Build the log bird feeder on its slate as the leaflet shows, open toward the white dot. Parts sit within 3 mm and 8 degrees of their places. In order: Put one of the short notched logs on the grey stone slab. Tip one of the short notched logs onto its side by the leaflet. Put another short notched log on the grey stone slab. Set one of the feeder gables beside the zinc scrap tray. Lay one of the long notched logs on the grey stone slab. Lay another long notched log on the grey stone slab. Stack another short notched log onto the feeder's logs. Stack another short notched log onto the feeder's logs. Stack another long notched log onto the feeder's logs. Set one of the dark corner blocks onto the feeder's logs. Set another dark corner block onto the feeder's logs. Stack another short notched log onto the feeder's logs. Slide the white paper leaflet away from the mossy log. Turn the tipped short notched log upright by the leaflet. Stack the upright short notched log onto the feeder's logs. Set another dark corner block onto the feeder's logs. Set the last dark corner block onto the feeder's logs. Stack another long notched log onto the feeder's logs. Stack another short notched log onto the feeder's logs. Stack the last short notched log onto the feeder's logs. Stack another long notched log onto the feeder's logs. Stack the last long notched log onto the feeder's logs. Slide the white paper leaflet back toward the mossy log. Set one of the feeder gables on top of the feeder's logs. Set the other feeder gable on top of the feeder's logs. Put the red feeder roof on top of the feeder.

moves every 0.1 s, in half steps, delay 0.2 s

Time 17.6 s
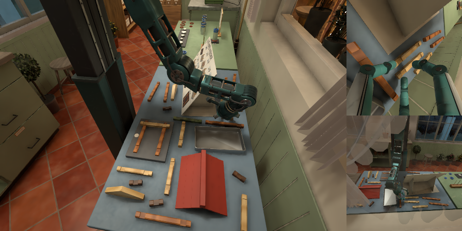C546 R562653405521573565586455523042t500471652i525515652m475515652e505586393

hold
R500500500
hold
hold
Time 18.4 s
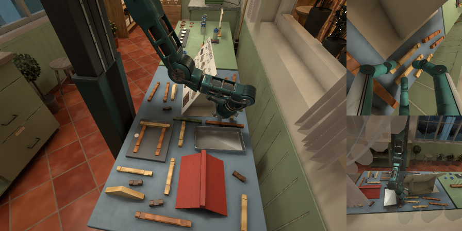C546 R562654407521573565587456522042t500471652i525515652m475515652e505586393

R500528500t500509501i493496501m507496501
R500520500t500510501i492495501m508495501
R498512501t500502499i497498499m503498499
Rt500508497i489494495m509495496
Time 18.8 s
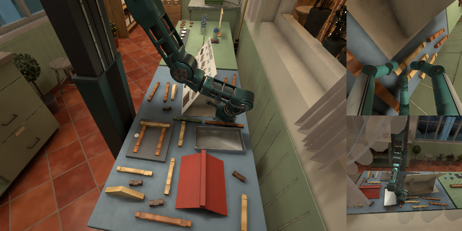C546 R561661406521573566587455522028t500478653i519511653m481511652e508585392

R498506501501500502500t500513494i485491492m513492493
Rt500515494i484491491m514492493
Ri490494494m514492492
Rt500512494i496498498
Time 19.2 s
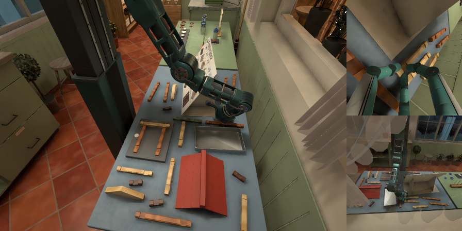C546 R561661406521572566587455522009t500483652i506503647m487507650e508584392

hold
R500502503i500500501
R500490503
R500474503
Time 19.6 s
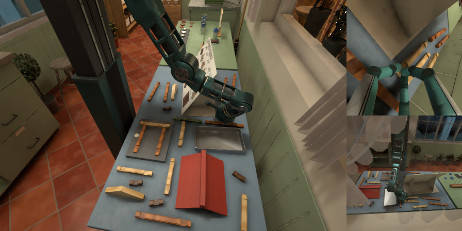C546 R561661406521572566587455522005t500484651i500500644m487507650e508584392

R498452501500502500500t500509495i502501501m512493493
R497438497500502494500t500507497i504502502m510494495
R495446491502504487500i502502501m511494494
R496472493504504489500t500508497i499500500m513493493
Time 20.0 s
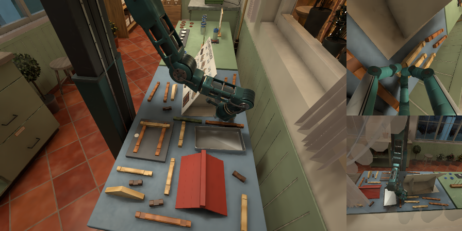C546 R562654406522573565587455521005t500485651i501501645m487508651e503587394

Rt500510495i497498498m514492491
Rt500506497i502501501m509495495
Rt500503499i506504504m506497497
hold
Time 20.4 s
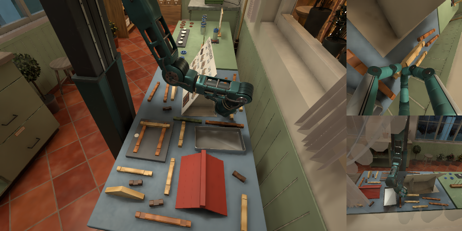C546 R561649405527570566584450519005t500485651i501501645m487508651e499589394

R502498499
R510490497503500497500m506497497
R520480496506502492500t500504498i498499499m504498499
R526470494513506484500t500505498i496498498m504498499
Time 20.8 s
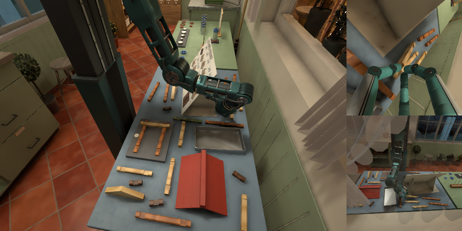C546 R561649405527570566584450519005t500487651i508504649m491505649e500589393

R523470493516506481500t500496502i504503503m494503504
Rt500500501i499499500m500500501
R502494499t500495503i504503503m495503503
Rt500498502i504502502
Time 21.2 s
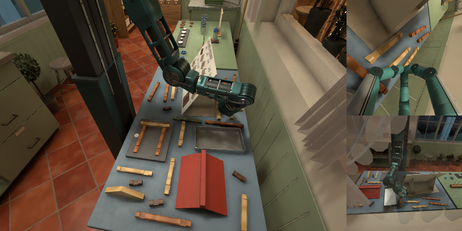C546 R566643404536561571579440511006t500487650i509505650m491505650e500589392

hold
Rt500499500i503502501m498501501
R495508494503506503500t500493500i507504501m494504501
R487518488508516506500t500488500i511507500m489506500
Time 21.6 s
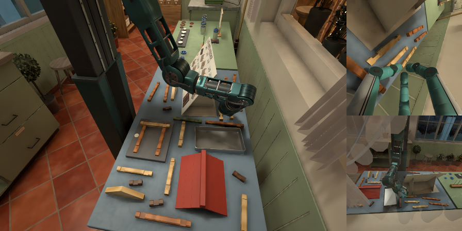C546 R566643404536561571579440511012t500485653i512507652m488507652e500589392

R473524478517532504500t500487500i512507500m488507500
R463526471524548498500t500491500i509505500
R454520468530562498500
R446512467532570504500
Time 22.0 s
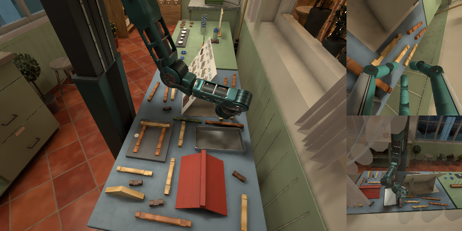C546 R563646401546556569581442493037t500472653i523513652m477513652e492591391

R444502469531572515500
R447498472530572527500
R451496476530568538500
R452496480528564545500
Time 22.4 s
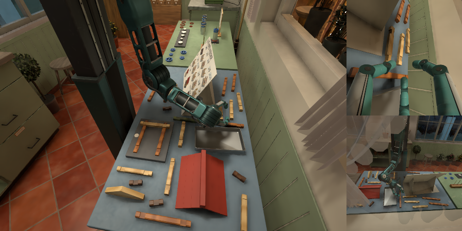C546 R553648393574547549568454442044t500470653i526515653m474515652e474596399

R456498482527562548500
R457498484527562548500
R459498485529564546500
R460498487529566546500
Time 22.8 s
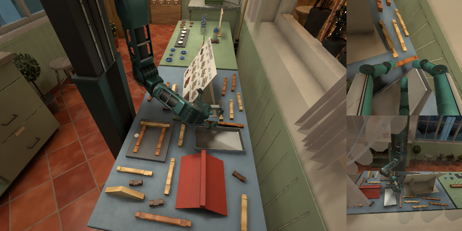C546 R543648388573564524541487410044t500470653i526515653m474515652e465597408

R461500488530566545500
R461502488531566542500
R461502488532568538500
R461502488533568535500
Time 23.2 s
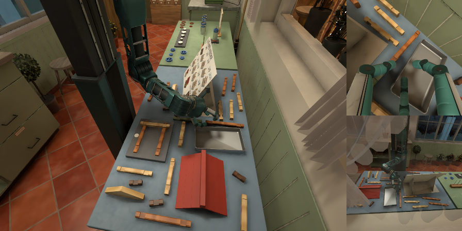C546 R534648385556582509494514401044t500470653i526515653m474515652e460596414

R460504490531570534500
R458506491533570532500
R458506491532570531500
R457506489532572531500
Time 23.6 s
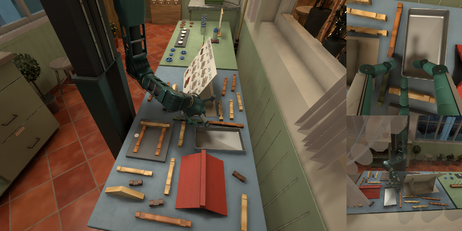C546 R525649382536593506443527423044t500470653i526515653m474515652e457596420

R454510489530572532500
R451512489527572532500
R451514489523568533500
R453518490519562531500
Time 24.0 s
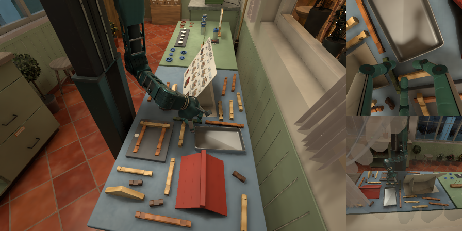C546 R515651380519597514408523469044t500470653i526515653m474515652e456595425

R459520492512548527500
R468518493506534519500
R479512494500522513500
R490506498
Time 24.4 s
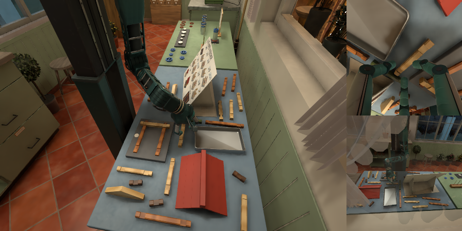C546 R506654378506598521401504511044t500470653i526515653m474515652e456594428

R496502501500502503500
hold
R500500500
hold
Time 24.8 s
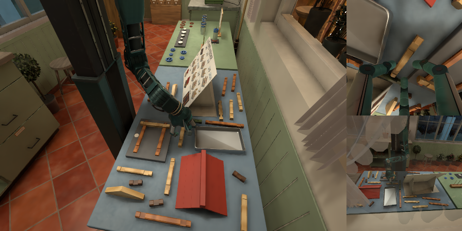C546 R503655378504598521402500518044t500470653i526515653m474515652e455594428

hold
R500514500t500502500i499499500m501499500
R502528499t500503499i497498499m503498499
R502532499t500505498i494496498m506497498
R500528500t500504500i496498500m504498500
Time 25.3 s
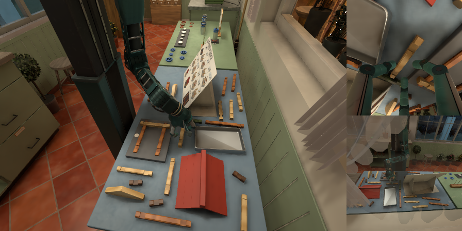C546 R504658378503598521402500518041t500471652i525515652m475514652e456594428

R498520501t500503501i497498501
R500512500t500502501i498499501m502499501
Rt500504500i496498500m503498500
Rt500505500i496497500m504498500
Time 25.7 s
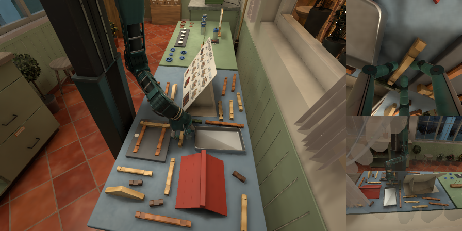C546 R504663378503598521402500518032t500476652i521512653m479512652e456594427

R500500500t500505500i496498500m504498500
Rt500499500i501500500m504498500
Rt500503499i497498499m502499499
Rt500506498i494496497m504498498
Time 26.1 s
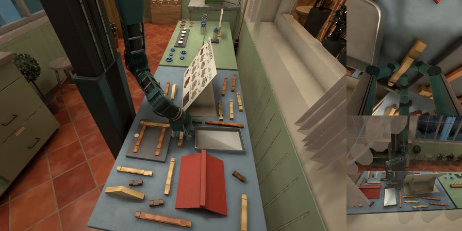C546 R504663378503598521402500518026t500478653i518511653m483510653e456594427

R500498500
R500482500t500506498
R500464497497498500500i497498499
R502450493492486499500i497498499m502498499
R502446490485470497500i497498499m502498499
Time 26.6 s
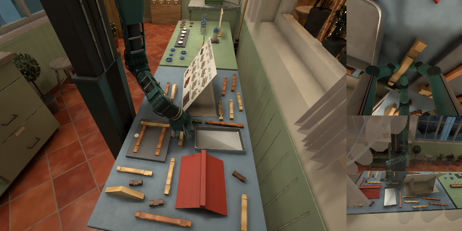C546 R504660378504598520402500518022t500479653i516509652m484509651e456594428

R501452483475452492500
R502462480467438489500
R502472480463432487500
R500478482460430487500i497497498m501498499
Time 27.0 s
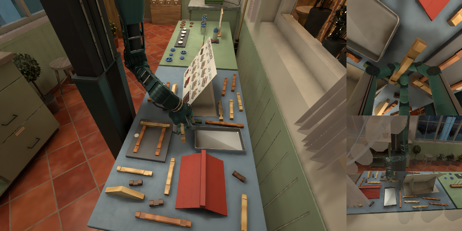C546 R504650374504600507401505491022t500479653i516509652m484509651e455594429

R500482482460428490500i497497498m501498499
R499486483461428491500i498497498m501498499
R497490484459426492500i498497499m501497499
R496490485458426497500i498497499m501497499
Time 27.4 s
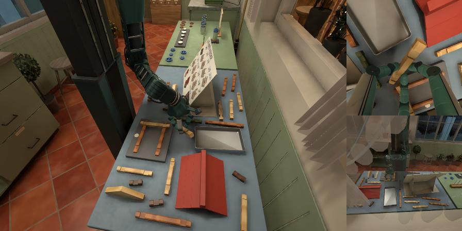C546 R504645370516597482419502442022t500479653i516509652m484509651e456593431

R494492487459428501500i498497499m501497499
R494494487459428504500t500506497i498496499m500497499
R494496487460426508500i498496499m500497499
R492496488459428511500i498496499m500497500
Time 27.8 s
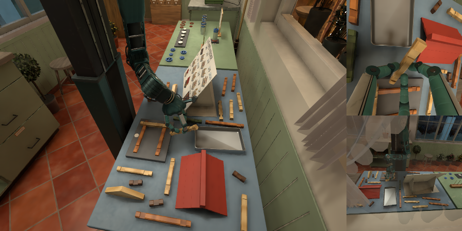C546 R504644367532589467459481411022t500479653i516509652m484509651e457593433

R492498488461428512500i498496499m500497500
R491498489460426515500i498496499m500497500
R491498489463426518500i498496499m500497500
R489500491466426519500i498496499m500497500
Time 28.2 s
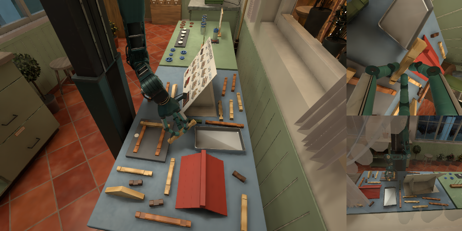C546 R502643364545581462510453412022t500479652i516509652m484509651e457593432

R489500491467426520500i498496498m500497499
R489502491469426519500i498496498m500497499
R488502492471424519500i498496498m500497499
R485502492473424518500i498496499m500497500
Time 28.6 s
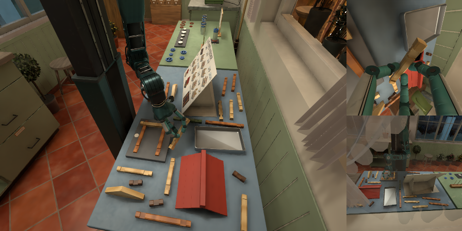C546 R500643362553579469558439445022t500479652i516509652m484509652e456593432

R485502492474422519500i498496499m500497500
R485504492476422518500i498496499m500497500
R485504492479420515500i498496498m500497499
R482504491480420514500i498496498m500497499
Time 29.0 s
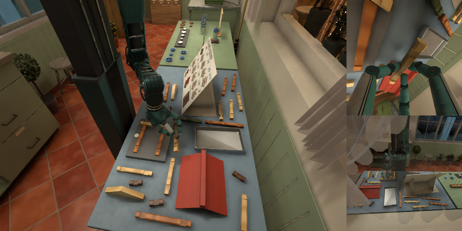C546 R497643360556581485582443498022t500479652i516509652m485509652e457593430

R481504490482420513500i498496498m500497499
R481504490482420513500i498496499m500497499
R478504490480420514500i498496499m500497499
R474504488477422517500i498496499m500497500
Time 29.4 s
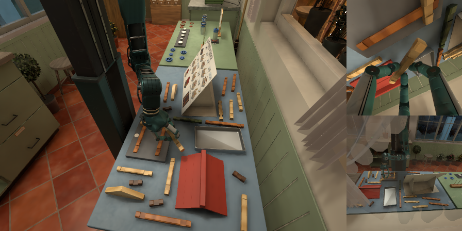C546 R493644359551586506572454552022t500479652i516509652m484509652e460594428

R471504488474426519500i498496499m500497500
R468506487473434520500i498496498m500497499
R467506489473452518500i498496498m500497499
R468504490476470515500i498496498m500497499
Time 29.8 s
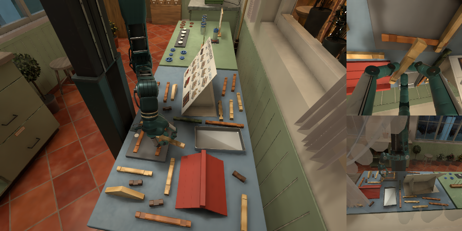C546 R488645356534593515536473589022t500479652i516509652m484509652e461594429

R476504494485484510500i498496499m500497500
R486502496i498496499m500497500
R496502498i498496499m500497500
Ri498496498m500497499
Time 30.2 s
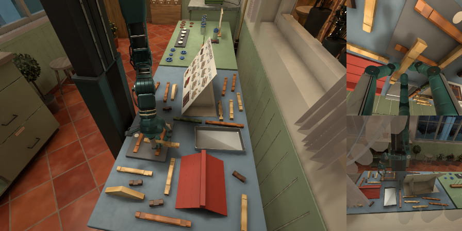C546 R482647354522597507519488598022t500479652i516509652m484509652e462593432

Ri498496498m500497499
Ri498496498m500497499
Ri498496499m500497499 B499500500
Ri498496499m500497499 B490500500
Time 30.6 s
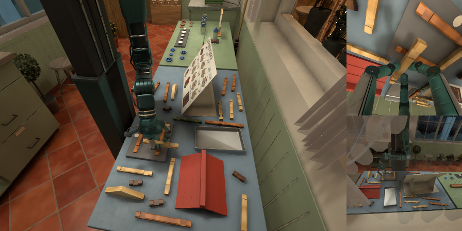C546 R481647354522597507519488598022t500479652i516509652m484509652e462593432

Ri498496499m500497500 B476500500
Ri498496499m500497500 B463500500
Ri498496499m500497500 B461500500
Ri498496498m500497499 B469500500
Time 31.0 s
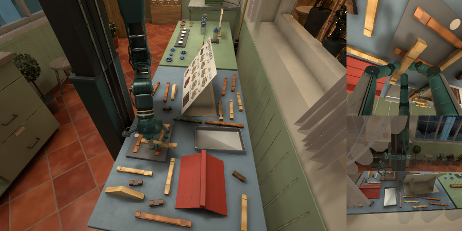C546 R476647355522597507519488597022t500479652i516509652m484509652e453593434

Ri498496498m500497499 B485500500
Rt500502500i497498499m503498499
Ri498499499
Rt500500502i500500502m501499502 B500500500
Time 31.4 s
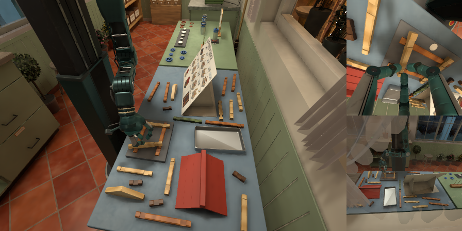C546 R463646357523597507519488597015t500485650i513508651m486508651e445593435

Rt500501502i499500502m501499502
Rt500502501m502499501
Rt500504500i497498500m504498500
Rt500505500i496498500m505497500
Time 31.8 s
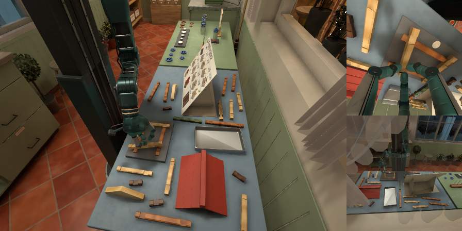C546 R465647357522597507519488597013t500485652i512507652m487507653e445593435

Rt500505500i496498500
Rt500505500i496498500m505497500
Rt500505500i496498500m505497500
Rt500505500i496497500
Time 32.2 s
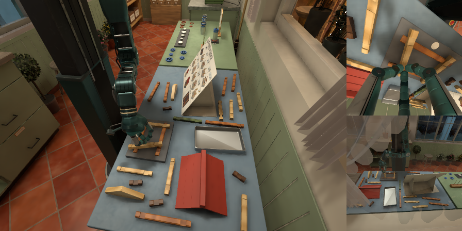C546 R465647357522597507519488597003t500491652i509505652m492505653e445593435

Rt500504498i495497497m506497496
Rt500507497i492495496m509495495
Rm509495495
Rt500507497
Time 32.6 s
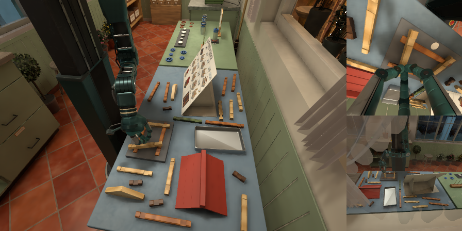C546 R464647357522597507519488597000t500492653i507504653m493504654e445593435

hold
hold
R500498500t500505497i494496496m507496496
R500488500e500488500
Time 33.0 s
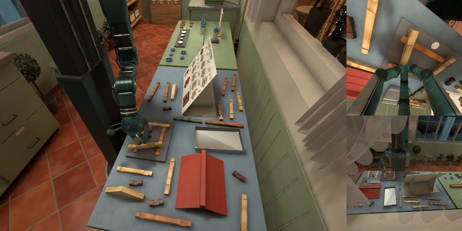C546 R465647357522597507519488597000t500493653i507504653m494504654e445593435

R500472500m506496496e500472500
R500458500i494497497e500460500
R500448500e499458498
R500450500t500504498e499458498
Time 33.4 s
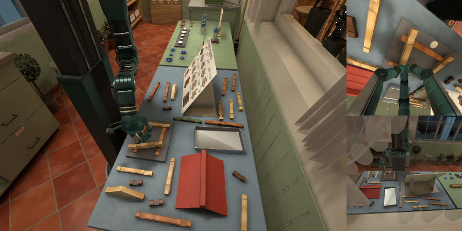C546 R465643357522597507519488597000t500493653i507504653m493504654e445588435

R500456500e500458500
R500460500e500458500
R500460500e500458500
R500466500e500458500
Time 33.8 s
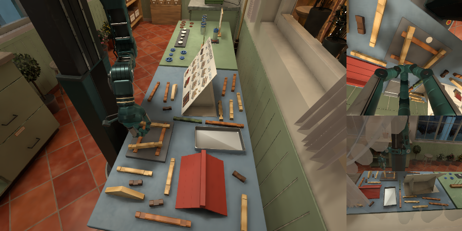C546 R465632357522597507519488597000t500492653i507504653m493504653e445579435

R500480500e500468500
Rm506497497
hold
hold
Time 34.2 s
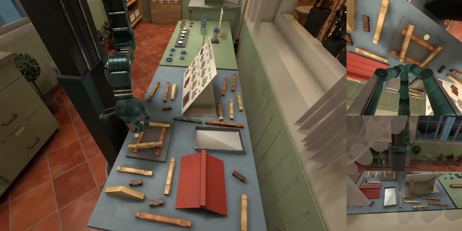C546 R465627357522597507519488597000t500492653i507504653m493504653e445573435

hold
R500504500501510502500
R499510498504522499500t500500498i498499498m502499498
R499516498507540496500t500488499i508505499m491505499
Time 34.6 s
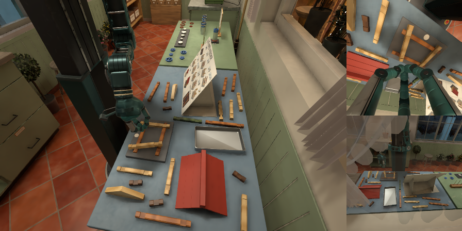C546 R465627357522597507520488597000t500492653i507504653m493504654e445573435

R497518500512556492500t500478500i518510500m481511500
R497522500515570490500t500479500i519511500m480511500
R497522500517578489500
R498522501515582487500
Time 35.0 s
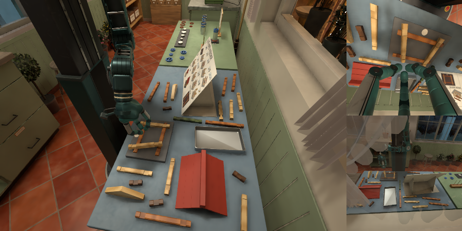C546 R464630357528596506549480585026t500476653i517510653m482510653e445574433

R498520501514582488500t500499500i502501500m498501500
R497520500514582488500
R498520501511582488500t500501500
R500520500511582488500m501499500
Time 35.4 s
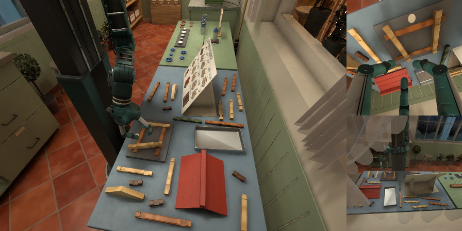C546 R464635357538593496585467541046t500468652i526515652m473516653e445574431

R498518501512582490500
R499518498512582490500
R498518501512582490500
R500518500513582491500
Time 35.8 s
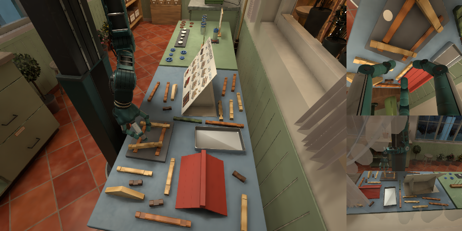C546 R464639357538590480589459483045t500469652i526515652m474515653e445575430

R500518500515582493500
R500520500515582496500
R500522500516582497500
R502520499516576500500
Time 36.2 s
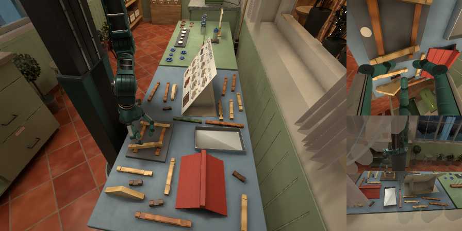C546 R463643357528591469561458432044t500469652i526515652m474515653e446575427

R502518499514570501500
R502516499511554501500
R502514499507538499500
R502508499503522497500
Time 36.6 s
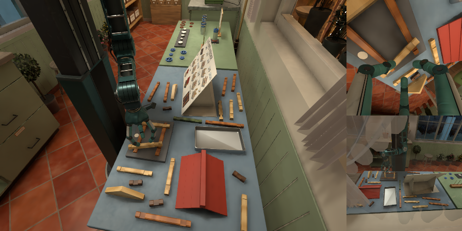C546 R463647357510594468517467407044t500469652i526515652m474515653e446576422

R502504499
hold
R500500500500500500500
hold
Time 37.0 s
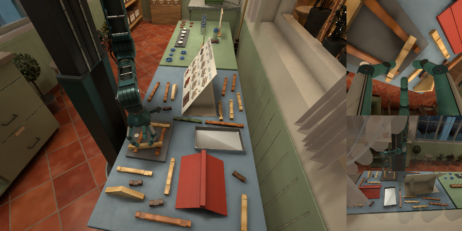C546 R464649356506595469503469405044t500469652i526515652m474515653e447576421

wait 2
R498512501494500500500i499500500m501499500
R500526503490500501500t500503499i495497498m506497498
R500532503492500499500t500502500i498499500m502499500
R501528502t500504500i497498500m504498500
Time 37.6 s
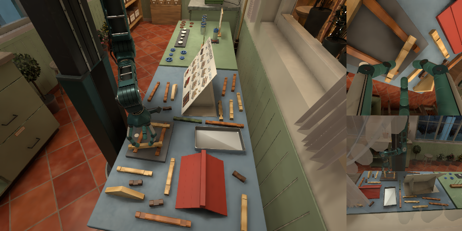C546 R463651356506594467503466406044t500469652i526515652m475515653e446576422

R500520500497500500500t500503501i498499501m503498501
R500512500t500504500i497498500m504498500
Rt500504500i496498500m504497500
R501502502t500505500i496498500m505497500
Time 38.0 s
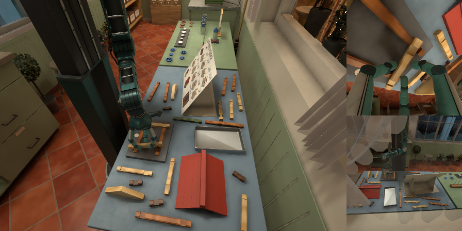C546 R463656356507593463503463407035t500474652i523513652m479512653e446576423

Rt500504500i496498500
Rt500499500i496498500m505497500
Rt500499500i496498500m500500499
Ri496498500
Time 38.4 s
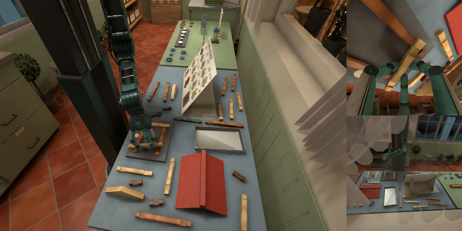C546 R464656357506593463503463407026t500477653i519511652m483510653e446576423

R500498500i496498500m498501500
R500484500i495497500
R500468500i495497500
R500458500497490500500t500504498i497498498m503498498
